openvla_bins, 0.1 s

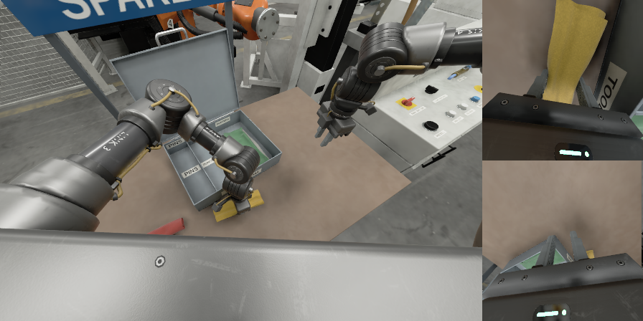R 283 -76 580, -1 52 85, 25 82 -51, 30. L -8 179 664, 0 53 85, -37 -79 49, 52. Base. Head 2 58. Camera 1493, 0 -53 -85

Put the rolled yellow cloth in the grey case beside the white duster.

128 128 128 128 128 128 69 128 127 127 128 128 128 110 128 128 128 128 128
